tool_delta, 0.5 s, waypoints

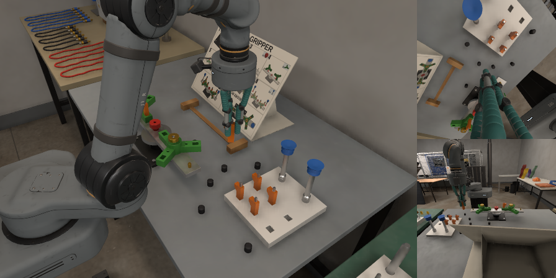R 57 491 655, 1 100 0, 36 0 -93, 15. Base. Camera 1523, 0 63 78, 100 0 0

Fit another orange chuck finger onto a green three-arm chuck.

R436336505501499431492 B500500500
